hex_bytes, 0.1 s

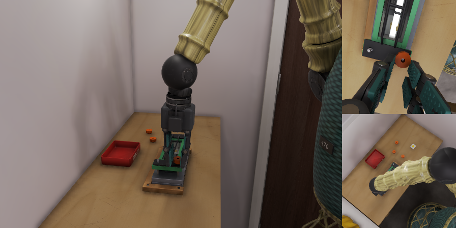R 19 378 714, -1 100 0, 98 1 -19, 24. Camera 1364, 0 34 94, 100 -1 0

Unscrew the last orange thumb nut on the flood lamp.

8068398008037F252ACEA
